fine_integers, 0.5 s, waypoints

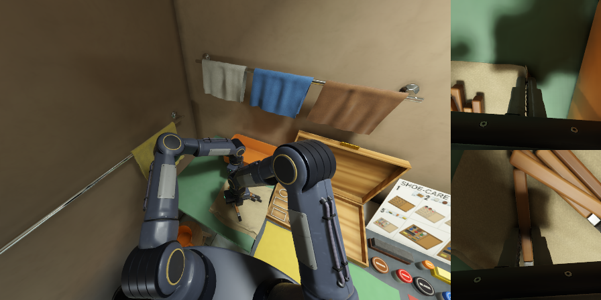R 388 59 16, 0 1 -100, 49 -87 0, 14. L 563 103 13, 0 0 -100, 96 -26 0, 2. Base. Head 15 45. Camera 52 22 737, 68 18 -71, 26 -97 0
38815,5865,1624,-30338,-7988,-78,1409,56325,10304,1321,24967,19049,64,183,0,0,0,2602,7865

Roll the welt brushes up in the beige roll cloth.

38677,5829,2401,-30325,-7980,-86,1157,56315,10381,1042,24989,19091,70,285,-18,4,0,2631,7861
